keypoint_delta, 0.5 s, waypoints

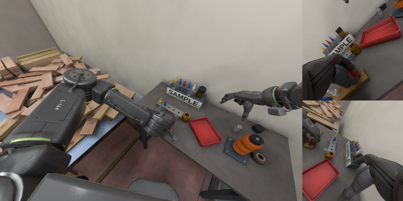R 339 333 259, 0 100 0, -38 0 93, 81, tips 13 -11 103, 20 89 104, 5 90 105, -9 33 56, -18 33 51. L 93 481 261, 4 100 6, -61 8 -79, 10, tips 13 -28 104, 20 -51 105, 5 -49 105, -8 -34 55, -18 -33 49. Base. Camera 515, 0 73 68, 100 0 0

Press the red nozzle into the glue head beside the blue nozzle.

R500500500t500500500r500500500l500500500 L500458505506500508495501493t501491497i499504499m500505498r500500497l501500497 B500500501
